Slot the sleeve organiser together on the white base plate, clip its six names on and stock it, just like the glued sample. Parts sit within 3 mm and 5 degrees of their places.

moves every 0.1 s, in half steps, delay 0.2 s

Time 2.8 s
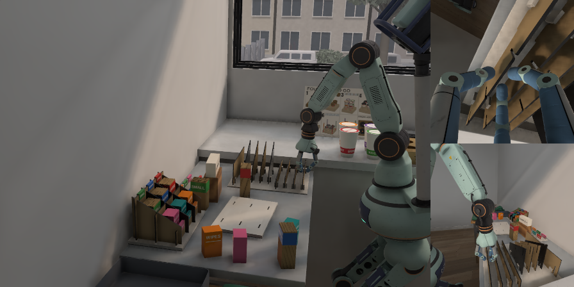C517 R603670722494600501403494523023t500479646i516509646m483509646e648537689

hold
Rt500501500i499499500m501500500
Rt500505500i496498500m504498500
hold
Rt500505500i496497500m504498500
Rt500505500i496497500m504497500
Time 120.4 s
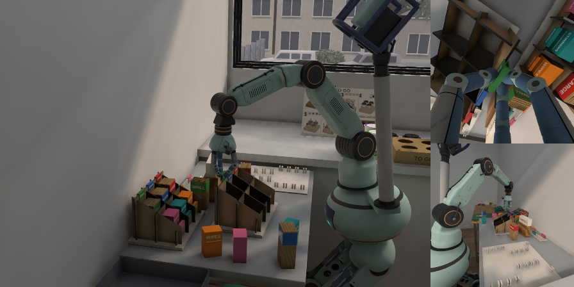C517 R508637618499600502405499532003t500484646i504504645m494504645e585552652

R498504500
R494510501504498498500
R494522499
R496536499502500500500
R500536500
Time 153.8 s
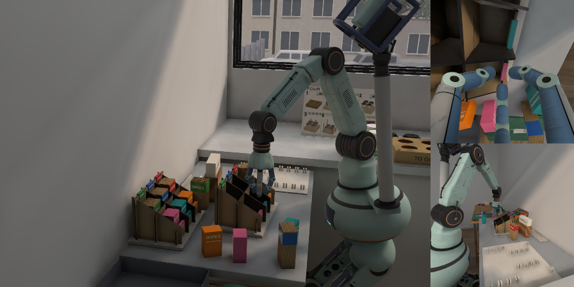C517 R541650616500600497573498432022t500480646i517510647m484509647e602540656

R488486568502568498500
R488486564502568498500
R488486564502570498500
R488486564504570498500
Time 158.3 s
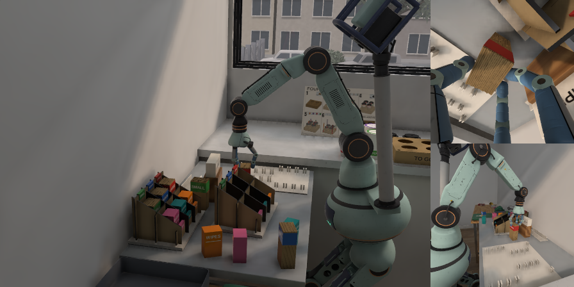C517 R529653685505600500400505508036t500449647i511507647m489507647e597541676

Rt500508499i501498499
Ri501497499m499498500
Rt500507500i500496499m499496500
Ri499494499m499495499
hold
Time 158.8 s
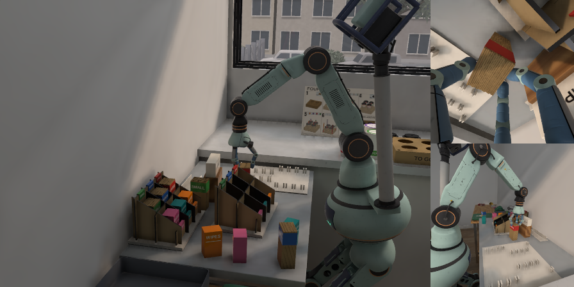C517 R529653685505600500400505508035t500452646i512508646m488508647e597541676

hold
R500488500
R500474500500496500500
R500452500500476502500
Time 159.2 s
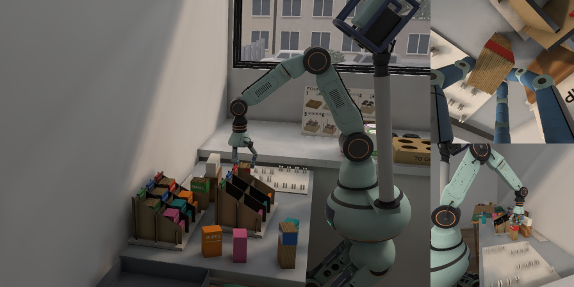C517 R529652685505600500400505508035t500451647i512507647m488507647e597541676

R502434500498454502500
R502426500498440502500
R500430500498434502500
R500438500500432502500
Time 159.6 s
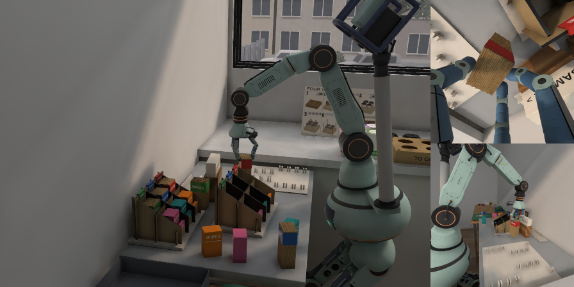C517 R529641685504600501401504485035t500451647i512507647m488507647e602539675

R500440500501430504500
R502442498501430504500
R501444496502430502500
R503450492502432502500
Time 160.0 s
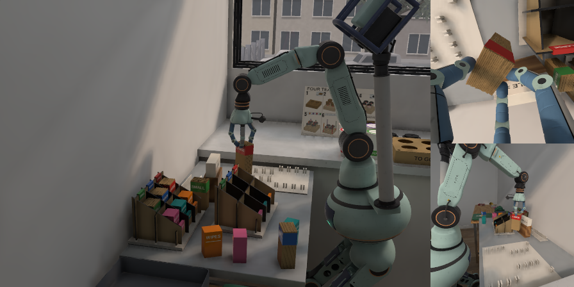C517 R528627685500600501422501438035t500451647i512507647m488507647e609536675

R502450488502432502500
R504452483502430504500
R505454479504430503500
R509460473504432501500
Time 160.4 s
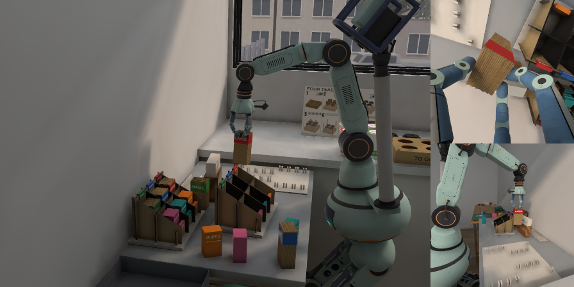C517 R529616683498600502462501407035t500451647i512507647m488507647e614534674

R510464466504432501500
R509470459504430501500
R512476454506430501500
R514484450506432501500
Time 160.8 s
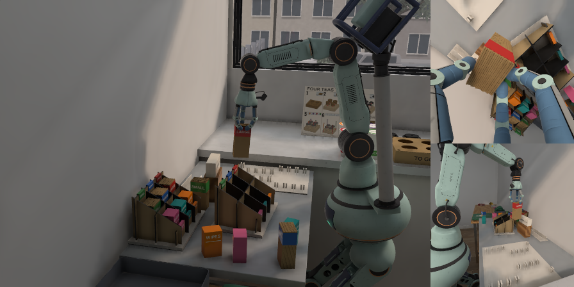C517 R531608676494600503514504401035t500451647i512507647m488507647e620532673

R514490448506432501500
R515494444506432501500
R515494442506432503500
R516496435506432501500
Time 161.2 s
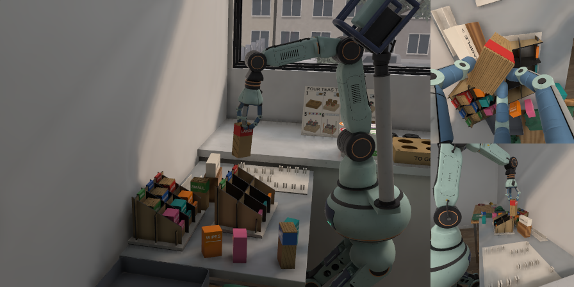C517 R533605667492600504556508417035t500451647i512507647m488507647e624531672

R516502435506436501500
R512514454506452501500
R507524475504468501500
R503518492500484500500
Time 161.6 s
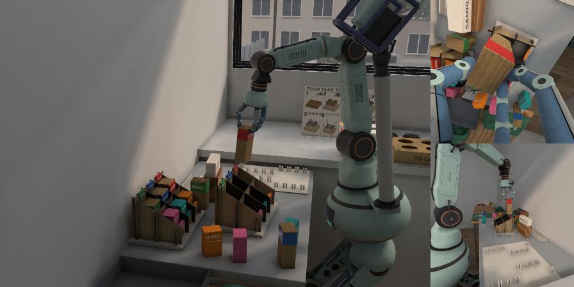C517 R537605652488599505590513459035t500451647i512507647m488507647e627531672

R500506498
R500500500500500500500
hold
hold
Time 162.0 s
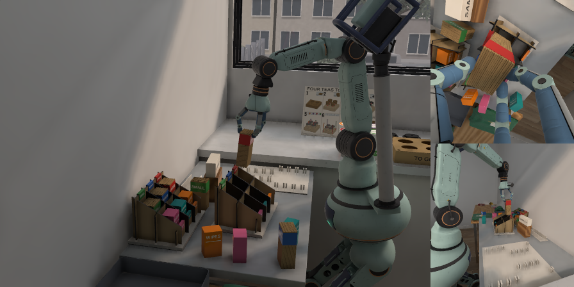C517 R537608650488599504594513469035t500451647i512507647m488507647e627531672

R498506502
R499516504
R499538504498500498500
R498558502498500496500
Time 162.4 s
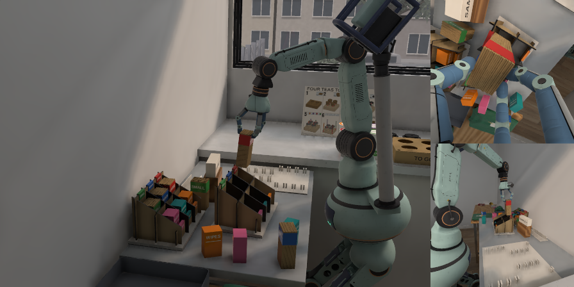C517 R537608650488599505594513469035t500451647i512507647m488507647e627531672

R500574500
R500582500
R500584500
R502586500
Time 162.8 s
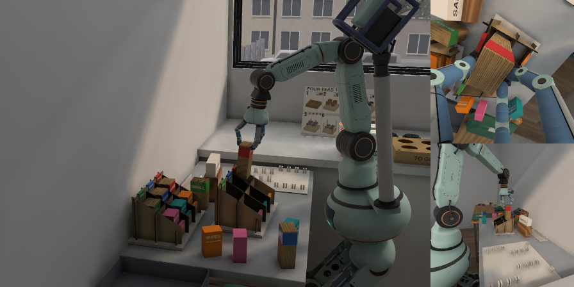C517 R537622651490599503594511469035t500451647i512507647m488507647e624532671

R502580500
R500574500
R500558500
R500538500
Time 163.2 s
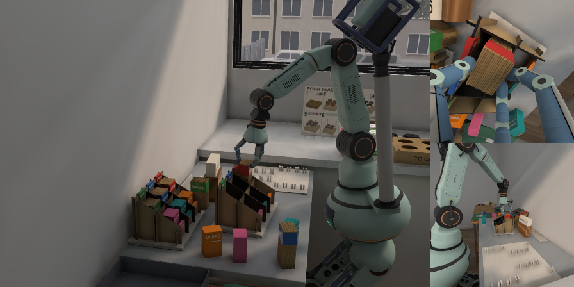C517 R537640651490599503594511469035t500451647i512507647m488507647e617533670

R502520500
hold
hold
hold
